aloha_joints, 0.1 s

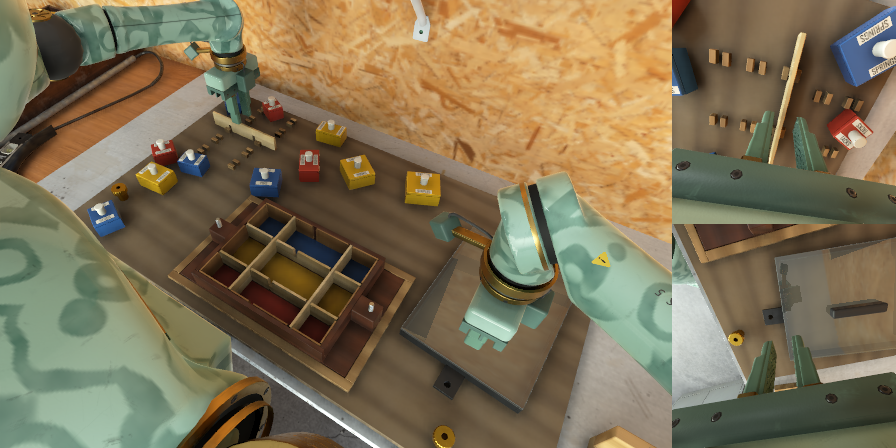R joints 121 72 -109 131 -120 103 -63, 399 -301 155, 0 -1 -100, 100 0 0, 20. L joints 99 34 -97 55 121 -96 -41, 652 322 75, 0 0 -100, 100 0 0, 24. Torso joints 222. Base. Camera 114 -270 639, 53 34 -78, 54 -84 0
[1.721, 0.599, -1.695, 0.958, 2.117, -1.668, -0.707, 0.22, 2.109, 1.251, -1.900, 2.294, -2.088, 1.792, -1.106, 0.18, 0.222, 0.000, 0.000, 0.000]

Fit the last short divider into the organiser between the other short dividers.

[1.705, 0.594, -1.693, 0.947, 2.104, -1.651, -0.721, 0.22, 2.094, 1.217, -1.894, 2.266, -2.082, 1.779, -1.086, 0.33, 0.222, 0.000, 0.000, 0.000]
